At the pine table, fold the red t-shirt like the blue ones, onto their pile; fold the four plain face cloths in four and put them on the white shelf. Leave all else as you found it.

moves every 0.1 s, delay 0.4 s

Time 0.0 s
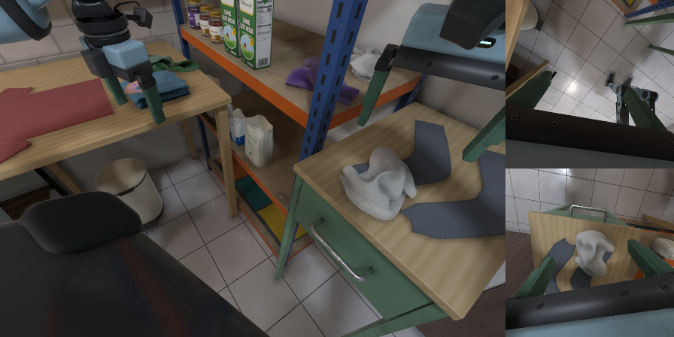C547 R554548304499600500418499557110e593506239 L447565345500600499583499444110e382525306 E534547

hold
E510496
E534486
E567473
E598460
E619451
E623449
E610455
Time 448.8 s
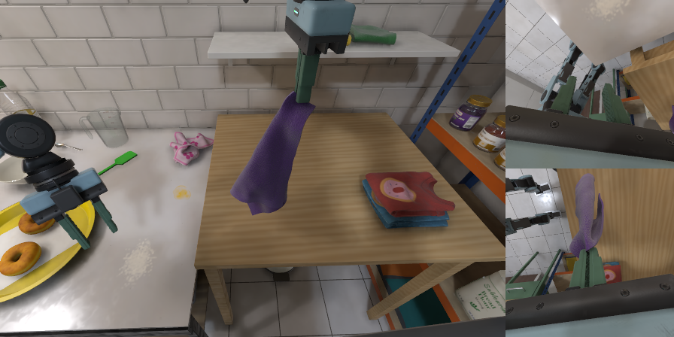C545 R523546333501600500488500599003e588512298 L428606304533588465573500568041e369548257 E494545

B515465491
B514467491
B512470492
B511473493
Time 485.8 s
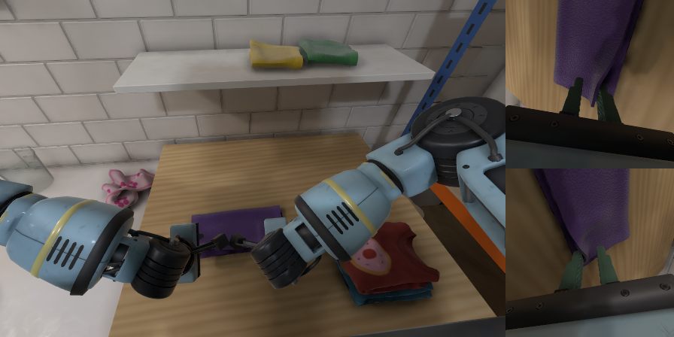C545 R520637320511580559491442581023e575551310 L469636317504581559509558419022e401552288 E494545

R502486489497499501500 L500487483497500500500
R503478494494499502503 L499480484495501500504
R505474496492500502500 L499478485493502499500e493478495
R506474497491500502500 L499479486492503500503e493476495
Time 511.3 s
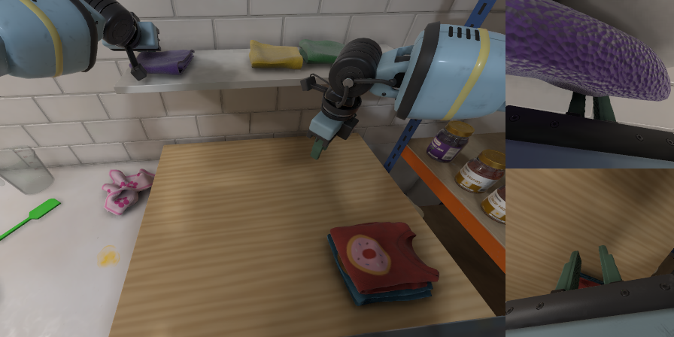C545 R544592353497598519566487574029e608532298 L433552413492552585400500491012e419525292 E494545

L500491500
L500480499
L501473496
L501473494500500499500
L501478491499499498500
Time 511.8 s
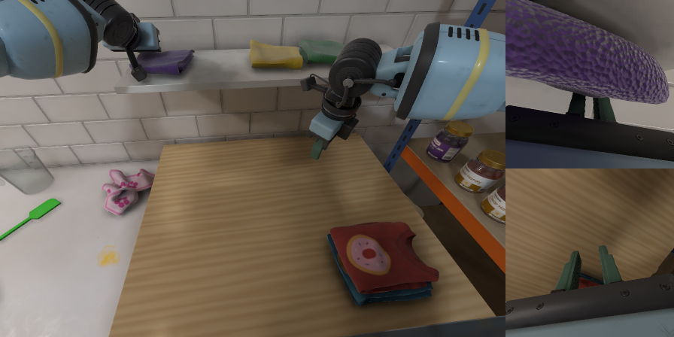C545 R544592353497598519566487574029e608532298 L433552413492552585400500491012e419525292 E494545

L500484488498498497503
L501488483497496495500e490482488
L501489477497495493500
L501491471497495493500
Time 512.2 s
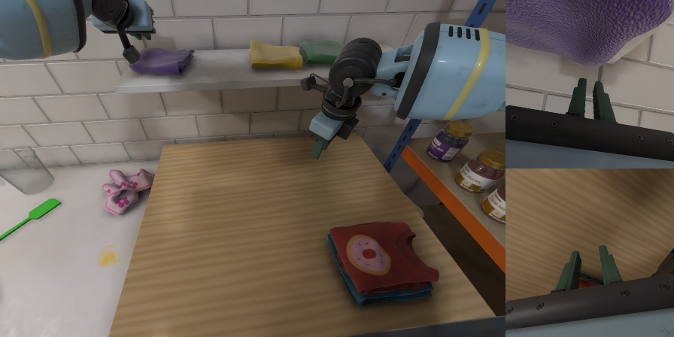C545 R544592353497598519566487574029e608531298 L434541411493552585400501491012e419522290 E494545

L501493468497496493504
L501495467497496494500
L501497467497497494500e480484480
L502499468497497495500
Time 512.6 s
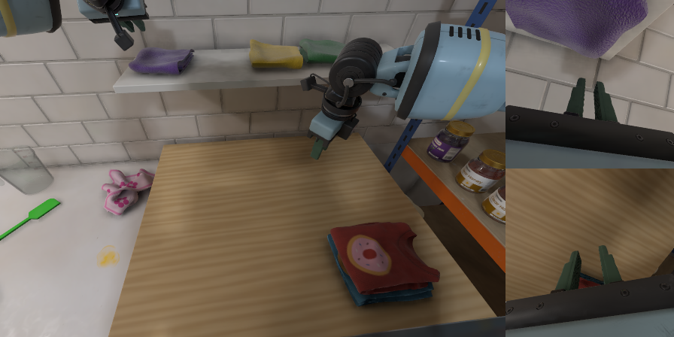C545 R544592352497598519566487574029e608531297 L434536402492556582401508485015e415514286 E494545

L502500470497497495500
L501500482
L500500494
hold
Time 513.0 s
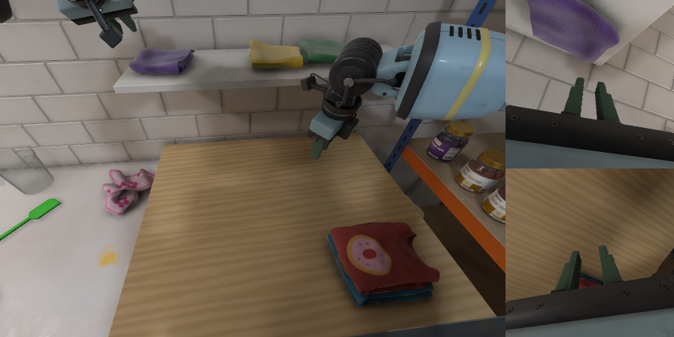C545 R544592353497598519566487574029e608531297 L435534388493560580403516479019e405507277 E494545

hold
R499499498 L501502488498497497500
R498497496 L503504475497494493500
R497496495 L503504469497492492500e485499487
